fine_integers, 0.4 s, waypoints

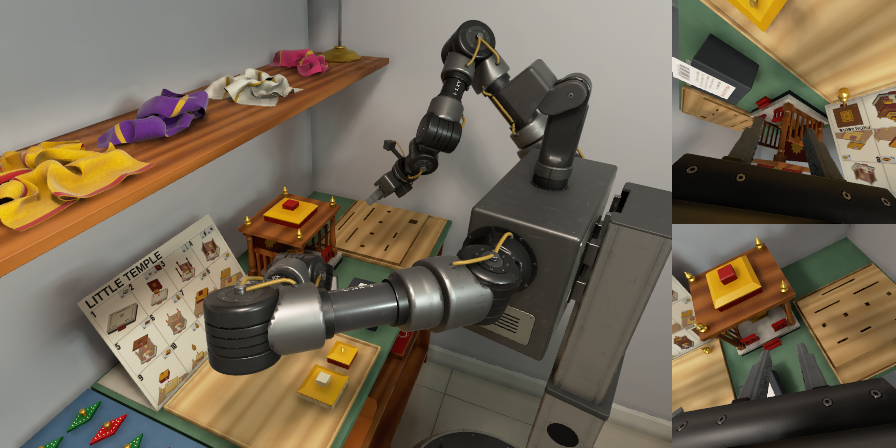R 487 -94 309, 64 -4 -77, -6 -100 0, 34. L 472 208 179, 48 -52 -71, 74 68 0, 52. Base. Camera -89 866 884, 51 -69 -51, -80 -60 0
48711,-9375,30944,29358,-866,10639,3394,47215,20793,17875,9680,21949,-3943,5229,0,0,0

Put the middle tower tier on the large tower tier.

48715,-9454,30944,29356,-878,10641,3394,37590,32128,9659,14653,19053,-6448,5229,2,1,5
